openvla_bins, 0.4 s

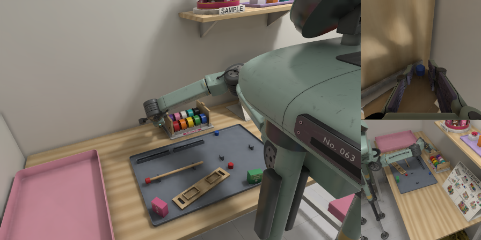R -106 9 1212, 3 22 97, -32 -92 22, 34. Base. Camera 668, -7 -86 -51

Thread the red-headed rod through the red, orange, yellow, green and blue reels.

117 111 95 121 128 128 79 128 128 128
